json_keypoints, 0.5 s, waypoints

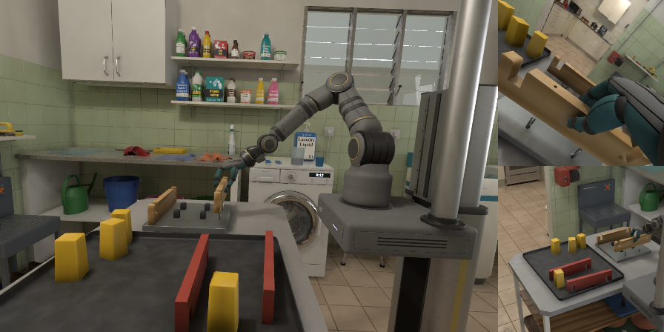R 494 -104 111, 22 20 -96, 98 -2 22, 14, tips 12 30 105, 18 57 107, 2 56 109. Base. Camera 397 785 325, 1 -99 -15, -100 -2 4
{"arm": {"points": [468.1, -128.1, 226.2, 477.4, -104.2, 107.8, 510.4, -104.7, 115.1], "thumb": [12.0, 30.1, 105.1], "index": [18.1, 56.9, 107.2], "middle": [2.4, 56.2, 108.7]}, "base": [0.0, 0.0, 0.000]}

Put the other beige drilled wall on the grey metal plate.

{"arm": {"points": [466.9, -128.0, 203.4, 482.9, -104.1, 86.4, 502.7, -104.5, 90.8], "thumb": [12.2, 39.5, 102.1], "index": [18.4, 52.9, 106.4], "middle": [2.2, 51.0, 107.3]}, "base": [0.2, 0.8, 0.000]}
